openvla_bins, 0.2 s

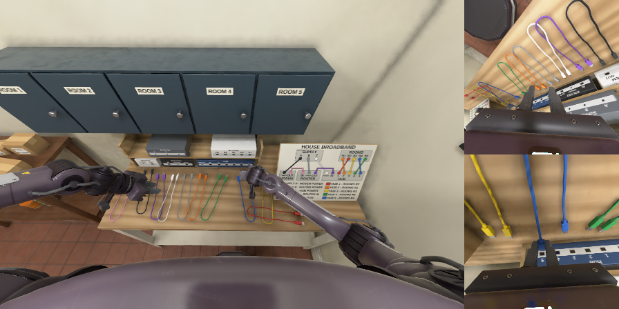R 92 104 821, -1 8 100, -100 0 -1, 14. L -316 137 633, 33 29 90, -70 -57 44, 28. Base. Head 0 52. Camera 769, 0 -61 -79

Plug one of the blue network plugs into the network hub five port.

129 122 136 127 130 130 0 128 128 128 128 128 128 65 128 128 128 128 128
